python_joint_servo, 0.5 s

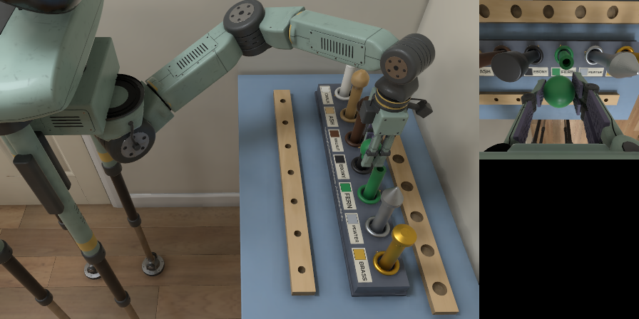R joints -38 111 80 81 70 103 -47, 770 -51 200, -1 0 -100, 0 -100 0, 42. Torso joints 618. Base. Camera 475 -631 901, 1 62 -78, 100 -1 0
arm.servo_j([-0.670, 1.944, 1.391, 1.408, 1.214, 1.802, -0.815])
arm.gripper.move(0.042)
torso.move(0.618)
base.move(0.000, 0.000, 0.000)

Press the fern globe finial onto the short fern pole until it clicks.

arm.servo_j([-0.592, 1.948, 1.419, 1.309, 1.236, 1.806, -0.786])
arm.gripper.move(0.031)
